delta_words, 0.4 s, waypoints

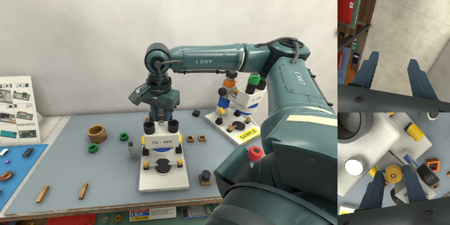R -26 327 381, 0 100 4, -88 -1 48, 30. L -411 335 -34, -1 100 1, 21 1 -98, 47. Base. Head -42 38. Camera 1331, 0 61 79, 100 0 0

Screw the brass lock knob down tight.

R up 13 ccw 30 tipright 1 L right 0 B500500500
